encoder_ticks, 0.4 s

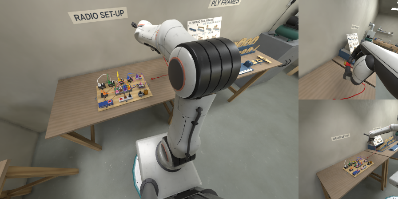R joints -3 7 99 130 -53 -54, 740 -110 336, 49 -11 -86, 36 -88 31, 2, tips 24 50 154, 26 83 156, 9 64 89, -14 60 80, -31 59 72. Torso joints 508. Base. Camera 12 139 715, 57 -14 -81, -25 -97 0
2016,2132,3180,3526,1440,1431,2,24,50,154,26,83,156,9,64,89,-14,60,80,-31,59,72,508,0,0,2048

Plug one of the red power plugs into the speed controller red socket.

2002,2035,3220,3361,1493,1535,0,25,57,151,27,76,153,9,64,89,-15,60,80,-30,59,72,508,0,0,2048
